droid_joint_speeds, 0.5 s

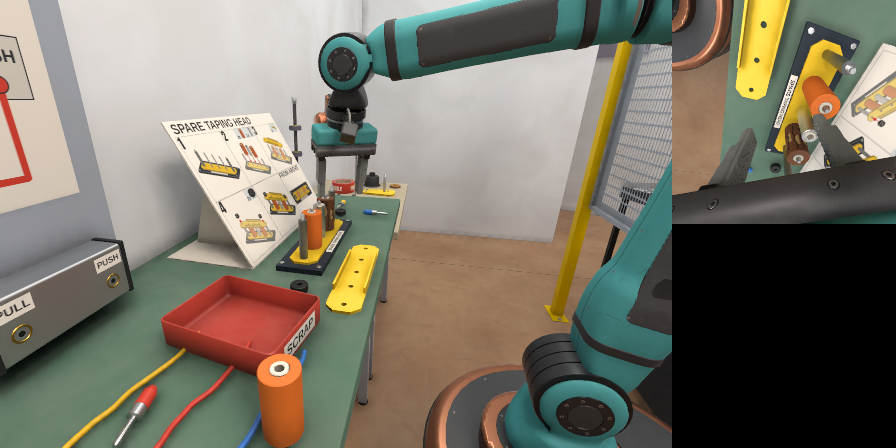R joints 6 -17 116 -10 74 58, 503 -81 139, 9 -17 -98, 88 47 0, 66. Camera 377 552 303, 19 -92 -35, -98 -21 0

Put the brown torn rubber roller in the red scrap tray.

[0.28, 0.09, 0.06, 0.05, -0.48, -0.84, 0.40]
